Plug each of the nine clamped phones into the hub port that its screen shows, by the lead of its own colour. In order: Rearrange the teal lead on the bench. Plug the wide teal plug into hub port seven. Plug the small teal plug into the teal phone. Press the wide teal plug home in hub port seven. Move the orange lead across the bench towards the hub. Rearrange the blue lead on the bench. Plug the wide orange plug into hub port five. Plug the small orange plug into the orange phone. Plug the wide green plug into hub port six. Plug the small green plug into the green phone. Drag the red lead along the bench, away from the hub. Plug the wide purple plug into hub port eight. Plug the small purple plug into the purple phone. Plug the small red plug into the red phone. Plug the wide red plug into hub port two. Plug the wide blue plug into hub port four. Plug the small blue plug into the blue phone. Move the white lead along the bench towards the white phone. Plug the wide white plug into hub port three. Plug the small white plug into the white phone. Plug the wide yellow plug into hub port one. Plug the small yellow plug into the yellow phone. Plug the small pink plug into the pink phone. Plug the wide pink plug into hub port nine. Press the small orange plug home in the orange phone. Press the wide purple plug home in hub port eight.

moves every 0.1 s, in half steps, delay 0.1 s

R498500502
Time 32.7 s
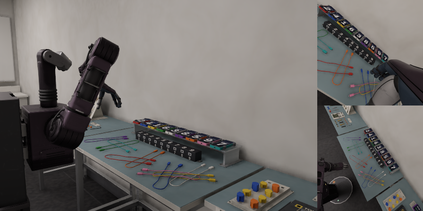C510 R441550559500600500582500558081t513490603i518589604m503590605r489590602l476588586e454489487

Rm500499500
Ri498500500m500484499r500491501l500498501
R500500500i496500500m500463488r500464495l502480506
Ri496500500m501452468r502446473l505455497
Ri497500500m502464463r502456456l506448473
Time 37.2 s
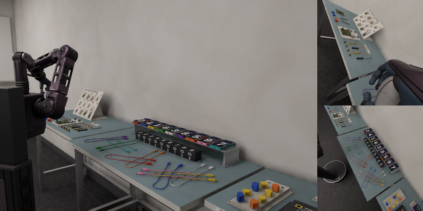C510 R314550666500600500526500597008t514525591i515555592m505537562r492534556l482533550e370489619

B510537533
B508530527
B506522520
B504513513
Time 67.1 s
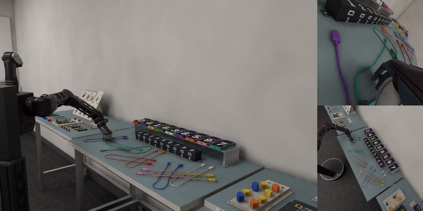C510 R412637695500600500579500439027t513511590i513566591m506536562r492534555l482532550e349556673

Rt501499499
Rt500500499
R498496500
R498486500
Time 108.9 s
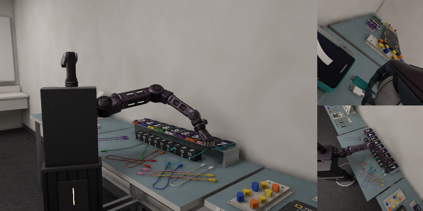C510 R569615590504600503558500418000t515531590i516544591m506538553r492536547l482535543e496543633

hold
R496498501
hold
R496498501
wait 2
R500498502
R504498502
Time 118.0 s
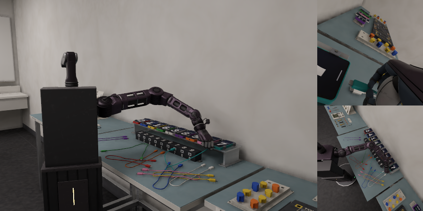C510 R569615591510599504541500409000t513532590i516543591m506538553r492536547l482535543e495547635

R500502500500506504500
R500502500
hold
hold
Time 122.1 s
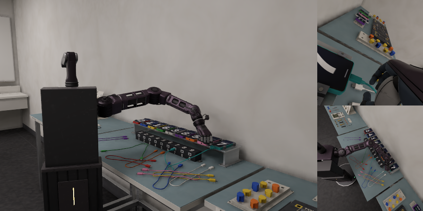C510 R563609599507600503542500409009t515524591i514555591m505536562r492534553l482533548e487543647

R397502566500488504500r500500502l500500501
R399508564500488504500e424462557
R400512562498488504500e423466549
R402514562498490504500
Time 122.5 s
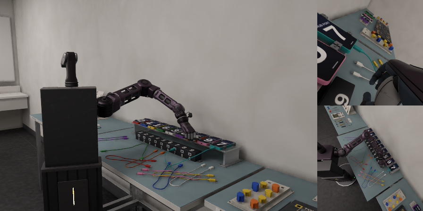C510 R541610613506600503549500413009t515524591i515554592m505536562r492534556l482533549e470534660

R404514563500490504500
R410520557500490504500
R423526549500490502500
R452538530500494502500
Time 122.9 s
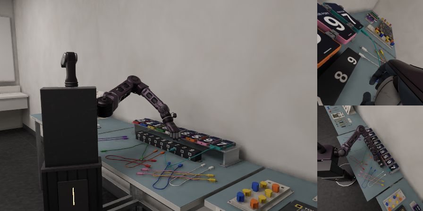C510 R521614626504600502556499417009t515524591i515554592m505536562r492534556l482533550e453533668

R476546513
R492532501
hold
hold
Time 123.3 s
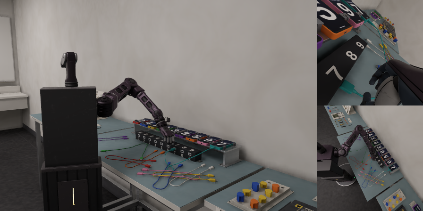C510 R517621629503600502557500418009t515524591i515554592m505536562r492534556l482533550e453536669

R498498500
R500500500
R506510503498496502500
R511522507498494504500
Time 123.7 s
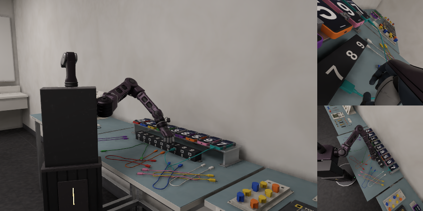C510 R517621629503600502558500418009t515524591i515554592m505536562r492534556l482533550e453537669

R511530507498494504500e520524498
R508532503498496504500
R504528500
R500520500
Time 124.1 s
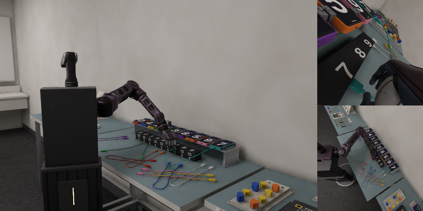C510 R519628630500600499561500421009t515524591i515554592m505536562r492534556l482533550e456542669

R498510500
hold
hold
hold
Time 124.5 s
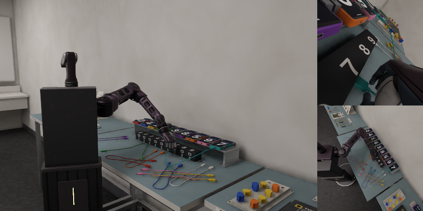C510 R519630630500600500561500421009t515524591i515554592m505536562r492534556l482533550e457544669

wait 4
Rt500504500i501495500
hold
Rt500504500i500495500
Rt500498500i500495500
R500500498i500495500
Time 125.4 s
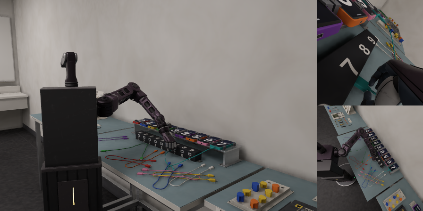C510 R519630630500600500561500421004t514527591i515550592m505536562r492534556l482533550e457543669

Ri501495500
Ri501495499
Rt501505498i501496497m500500499r500500499
Rt501509497i501494496m500500497r500500497l501500498
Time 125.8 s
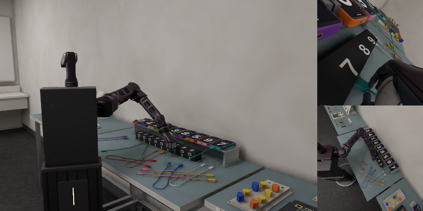C510 R520630630500600500561500421004t514524591i516545592m505536562r492534556l482533550e457544669

Rt501508497
Rt501507497i501495497m500500497
Rt502509496i502492496m500500497r500500498l501500498
Rt502510495i502490494r500500498
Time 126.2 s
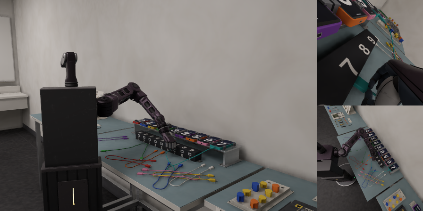C510 R519630630500600500561500421000t514529589i516543591m505536558r492534553l483533547e457544669

Rt502512494i502489493m500500497r500500498l500500498
Rt502514493i503487491r500500498l500500498
R500500502t502515493m500500497r499500498
R501500506i503486491r499500498l500500498
R503500508i503486490r500501498l500501499
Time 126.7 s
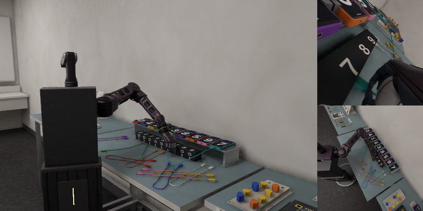C510 R519630630500600500561500420000t514531590i516543592m505536554r492534550l482533545e457544670

R505500509t503515492m500501499r500501498l500501499
R509500511
R508500513
R510500513
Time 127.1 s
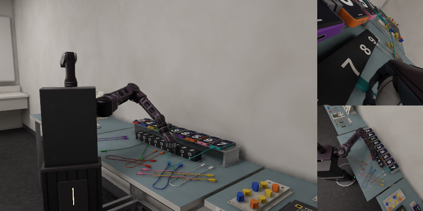C510 R520630631499600500560500420000t513531590i516543592m505537553r492534548l482534544e456545670

R514500516
R514500516
hold
R514502516
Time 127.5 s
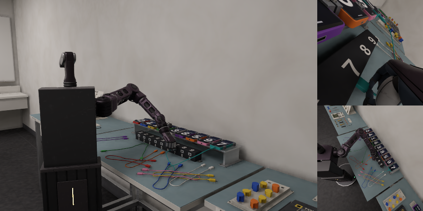C510 R520630631499600500560500420000t512531590i516543592m505537553r492535547l482535543e456546670

Ri504484488m500500499r500501499l500501499
hold
R512502514
R507502509
R503502504
R498502498
R497500496
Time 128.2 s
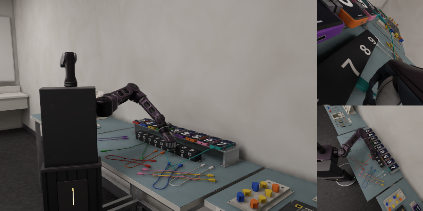C510 R519630631500600500561500420000t513531590i516543592m505537552r492535547l482535543e457544670

R495500493
R495498493
R495498493
R495498493500500500500
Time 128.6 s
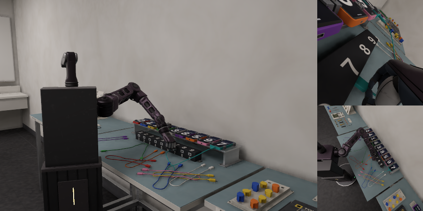C510 R519630630500600500561500421000t514531590i516543592m505537552r492535547l482535543e457543670

hold
hold
R496500498t502513492i503487490m500500501l500500501
R498500502t501506496i501496495m500498503r500500503l501499503
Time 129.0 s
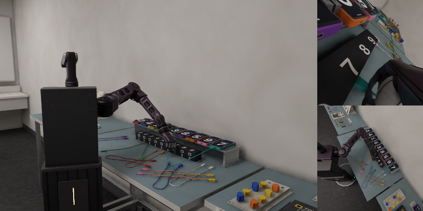C510 R519630630500600500561500421000t514531590i516543592m505537552r492535547l482535543e457543669

Rt500497499i499507499m500499506r500499506l501498506
R500494500t501494501i499511500m500500508r500499505l500499504
R500466500t500493501i498511500
R499436496t501494501r500500502l500500501e487454494
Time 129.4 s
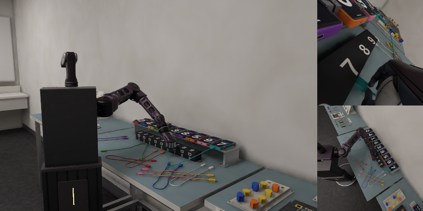C510 R520628631500600500561500421006t514526590i515552591m505536560r492534552l482533548e456542670

R491422473500508500500t500497500i499502500m500500502l500500501
R487428444500516500500t500500501r500500502
R482456417500524500500t500501500i500499500l500500501
R478484397500530500500i500499500r500500501
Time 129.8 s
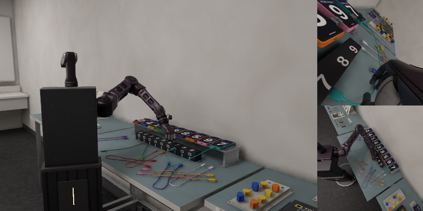C510 R517614620500600500552500415009t514524591i515555591m505536562r492534554l482533549e456531666

R476498386500534500500r500500501e561480459
R476500386498534500500l500500501e566482454
R476500396498530500500e562488453
R477500407500526500500e558494453
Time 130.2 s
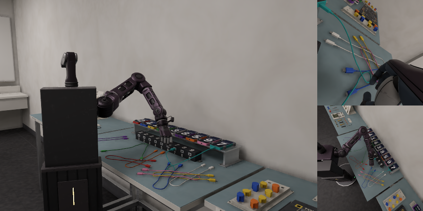C510 R513614597500600500531500405008t515524590i515554591m505536562r492534555l482533550e469527656

R481500423500522500500e547498459
R485500440498518500500e536500468
R490498467498510500500e520502482
R495498489
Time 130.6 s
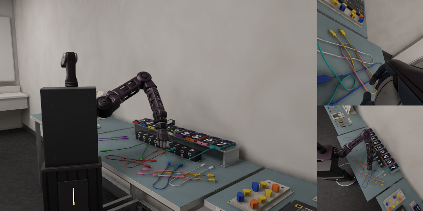C510 R510614584500600500518500402008t515525590i515554591m505536562r492534555l482533550e477525649

hold
hold
R498500500
B501501500
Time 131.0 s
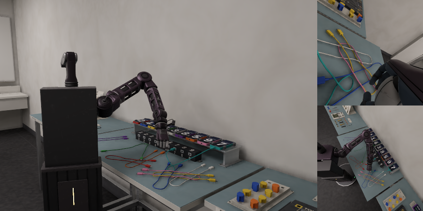C510 R510614584500600500518500402008t515525590i515554591m505536562r492534555l482533550e477526649

B504506496
B512516489
B521527480
B529536473
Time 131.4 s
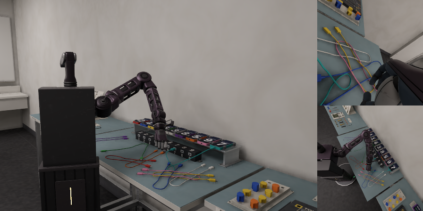C510 R504614582499600500515500401008t515525590i515554591m505536562r492534555l482533550e472525649

B534543469
B537547466
B538549465
B537547466
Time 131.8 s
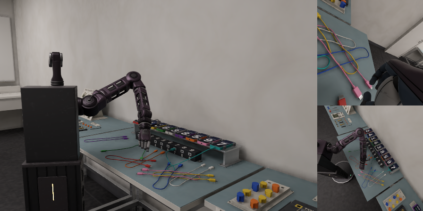C510 R481614582500600500505500400008t515525590i515554591m505536562r492534555l482533550e457526651

B533543469
B527534474
B520526481
B512515489
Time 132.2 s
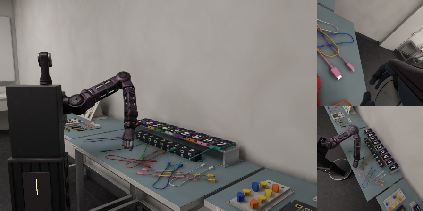C510 R463613584500600500497500400008t515524590i515554591m505536562r492534555l482533550e445526654

hold
hold
hold
hold
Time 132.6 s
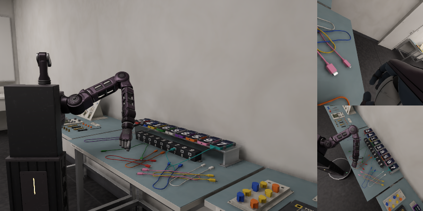C510 R463614583499600500497500400008t515524590i515554591m505536562r492534555l482533550e444526654

hold
hold
hold
hold
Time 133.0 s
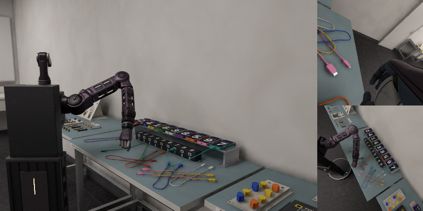C510 R462614583500600500497500400008t515524590i515554591m505536562r492534555l482533550e444526654

R498520500
R498540500
R500550500
R500550500
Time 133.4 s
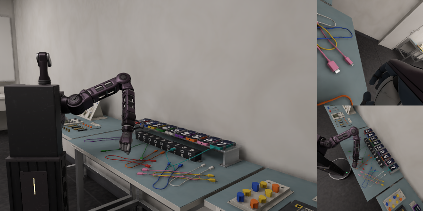C510 R462621583499600500497500400008t515524590i515554591m505536562r492534555l482533550e447530652

R498544500
R498534500
R498518500500502498500
hold
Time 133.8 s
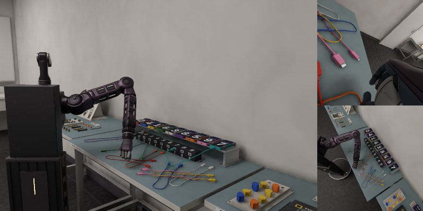C510 R462628583500600500496500400008t515524590i515554591m505536562r492534555l482533550e451534649

R498500502
hold
R498500500
R498514500
R498528500
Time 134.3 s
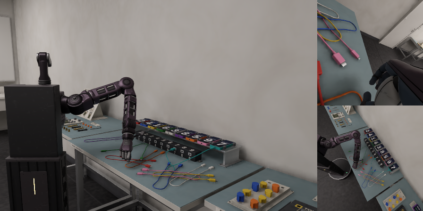C510 R462630583500600500496500400008t515524590i515554591m505536562r492534555l482533550e451535648

R498534500
R498532500
R498526500
R498520502
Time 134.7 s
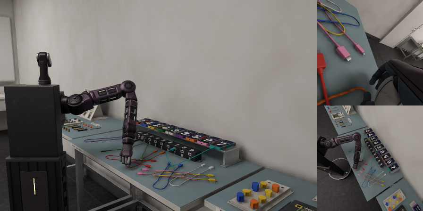C510 R462637583500600500496500400008t515524590i515554591m505536562r492534555l482533550e454540646

hold
hold
hold
R498500500t500504500i501495500
hold
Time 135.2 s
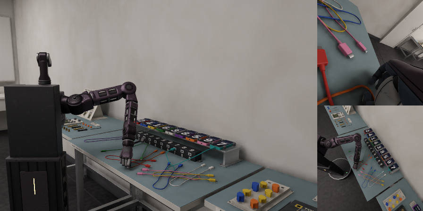C510 R462638583500600500496500400007t515525590i515553591m505536562r492534555l482533550e454541646

Rt500504500
Ri500495500
hold
Rt500497500i500496500
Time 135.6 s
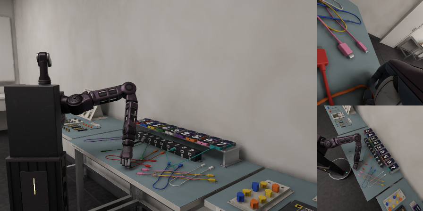C510 R462638583500600500496500400000t515529590i515547591m505536562r492534555l482533550e454541646

Rt500496500i501496500
Rt500500499i500499500
Rt501507497i501496497m500500499r500500499l501500499
Rt501513494i502492494m500500497r500500497l501500498
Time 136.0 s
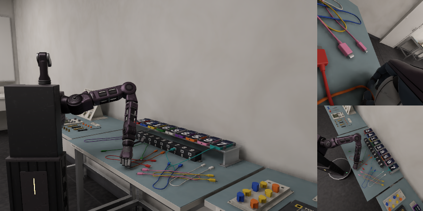C510 R462638583500600500496500400000t515528590i516544591m505536562r492534555l482533550e454541646

Rt502515493i503488492
Rt501513494m500500497l500500498
Rm500500497r500500498l500500498
R498502500t502514493i503488492r500500498
Rm500500497r500500498l500500498
R498502500i503487491r500500498
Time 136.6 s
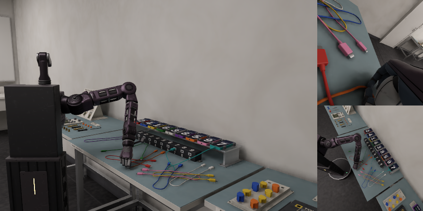C510 R462638583500600500496500400000t515532589i516543591m506537557r492534551l482533546e454541646

R498492500m500500497r500500498l500501498
R498472502r500500498
R500448504t502514492r500501498l500501498
R499428510i503486491m500501499
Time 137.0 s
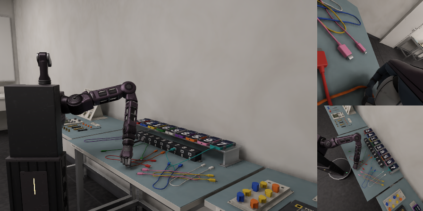C510 R463635583500600500496500400000t515532590i516543591m506537554r492534549l482534544e452537648

R502416516m500501499e460460547
R507412523t502515491i503486490r499501499l500501499
R509412525
R510412530t502516490
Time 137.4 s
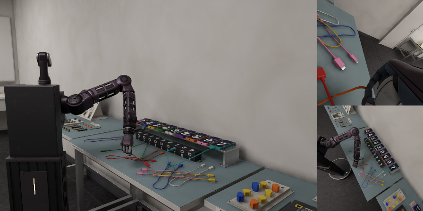C510 R464617587500600500496500400000t515532590i516543592m506537553r492535548l482535543e442529660

R510414531e450484548
R510416530
R509420523i503486489
R508426517
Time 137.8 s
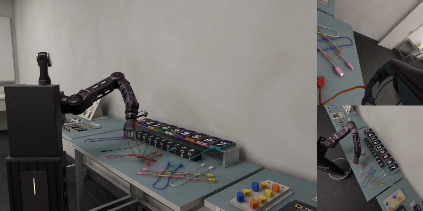C510 R466599594500600500496500400000t515532590i516543592m506538553r491536547l482536543e431526669

R504432513
R503440510e481484506
R501446506e484482502
R500452504
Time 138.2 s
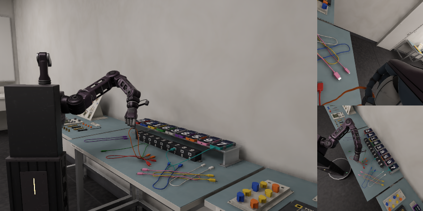C510 R468585596500600500496500400000t515532590i516543592m506538553r491536547l482536543e426523671

R500458504
R500462502
R500462502
R500462502
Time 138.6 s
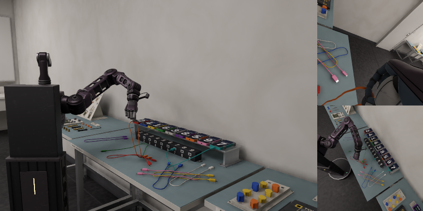C510 R468576597500600500496500400000t515532590i516543592m506538553r491536547l482536543e424521672

R498462500e500502502
R498464500e501508504
R498464502
R500464502
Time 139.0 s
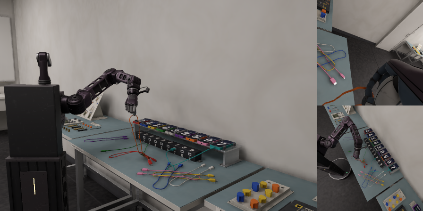C510 R468568597500600500496500400000t515532590i516543592m506538553r491536547l482536543e424521672

R498462502
R498464502e506506501
R498462502e508510501
R500462502
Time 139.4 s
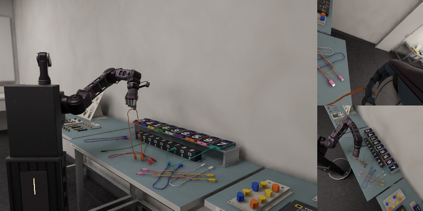C510 R468560598500600500496500400000t515532590i516543592m506538553r491536547l482536543e424522672

R500464502
R498464500
R498464500
R498468502
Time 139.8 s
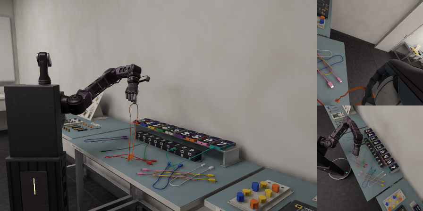C510 R469552598500600500496500400000t515532590i516543592m506538553r491536547l482536543e424520671

R498476502
hold
hold
hold
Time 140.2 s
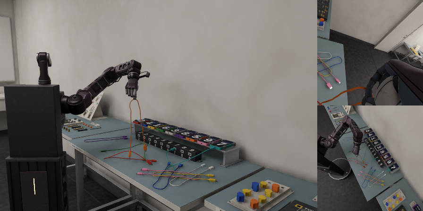C510 R469548598500600500496500400000t515532590i516543592m506538553r491536547l482536543e424519671

hold
hold
hold
hold
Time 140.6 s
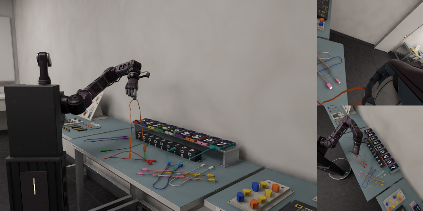C510 R469548598500600500496500400000t515532590i516543592m506538553r491536547l482536543e424519671

hold
hold
hold
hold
